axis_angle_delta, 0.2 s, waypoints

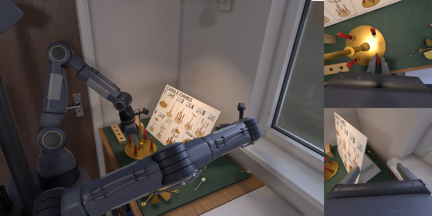R 747 -86 223, 38 75 -54, 89 -46 0, 110. L 410 166 104, 20 -5 -98, -25 -97 0, 13. Base. Camera 133 -667 717, 40 80 -44, 90 -44 2

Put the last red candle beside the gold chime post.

right position: 0.0 0.0 0.0
left position: 0.0 0.0 -0.6; gripper: 0.9
base: 0.0 0.0 0.0
